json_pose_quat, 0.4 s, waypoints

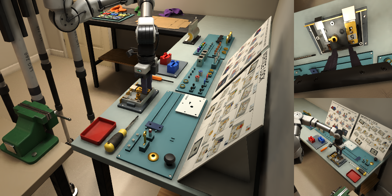R 634 -27 55, 0 0 -100, 3 100 0, 31. Camera 967 -724 529, -36 75 -56, 91 42 -2
{"arm": {"position": [0.634, -0.027, 0.055], "rotation": [0.001, -0.013, -1.000, 0.001], "gripper": 0.031}}

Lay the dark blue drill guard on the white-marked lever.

{"arm": {"position": [0.728, -0.159, 0.046], "rotation": [-0.001, -0.034, -0.999, 0.001]}}
